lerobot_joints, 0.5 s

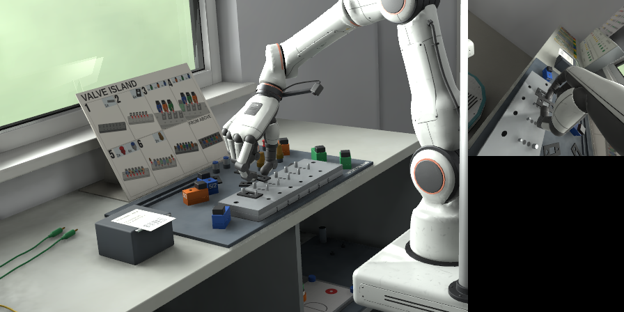R joints 11 9 110 15 86 -141, 510 48 63, 2 2 -100, 3 100 2, 10, tips 24 45 154, 25 88 156, 9 64 89, -14 61 80, -31 60 72. Torso joints 403. Base. Camera -564 1422 656, 61 -74 -29, -78 -62 -8
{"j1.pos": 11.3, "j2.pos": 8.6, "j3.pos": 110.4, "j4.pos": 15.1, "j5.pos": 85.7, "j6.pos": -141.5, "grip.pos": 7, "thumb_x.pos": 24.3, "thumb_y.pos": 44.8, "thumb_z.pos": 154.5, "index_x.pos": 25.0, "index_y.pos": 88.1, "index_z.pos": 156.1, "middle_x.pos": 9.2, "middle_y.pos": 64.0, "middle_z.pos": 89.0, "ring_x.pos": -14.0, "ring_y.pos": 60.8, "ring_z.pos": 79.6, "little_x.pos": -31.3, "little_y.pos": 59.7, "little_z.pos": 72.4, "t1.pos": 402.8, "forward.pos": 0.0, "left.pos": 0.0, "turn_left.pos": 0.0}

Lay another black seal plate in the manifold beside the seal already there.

{"j1.pos": 11.2, "j2.pos": 10.0, "j3.pos": 109.3, "j4.pos": 13.2, "j5.pos": 87.9, "j6.pos": -143.2, "grip.pos": 0, "thumb_x.pos": 25.0, "thumb_y.pos": 49.6, "thumb_z.pos": 152.8, "index_x.pos": 25.2, "index_y.pos": 82.6, "index_z.pos": 153.8, "middle_x.pos": 9.2, "middle_y.pos": 63.6, "middle_z.pos": 89.4, "ring_x.pos": -14.4, "ring_y.pos": 60.4, "ring_z.pos": 79.6, "little_x.pos": -30.8, "little_y.pos": 59.8, "little_z.pos": 72.6, "t1.pos": 402.8, "forward.pos": 0.0, "left.pos": -0.1, "turn_left.pos": 0.0}
